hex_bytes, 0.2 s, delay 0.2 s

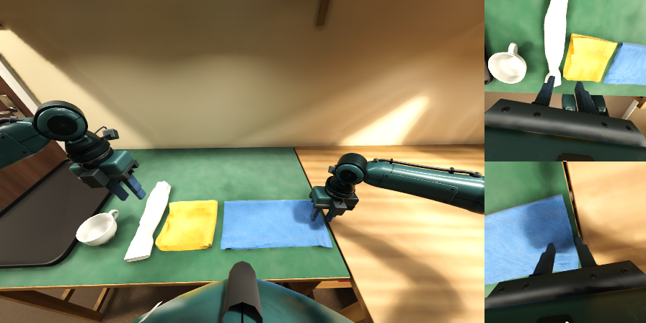R 253 480 295, -5 100 -1, 100 5 -3, 40. L -284 340 274, 16 99 1, 99 -16 -4, 40. Base. Head 0 40. Camera 1312, 0 64 77, 100 0 0

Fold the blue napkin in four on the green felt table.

80580081080581C7E8A338107E77F67FD8027E89C9800800800800800
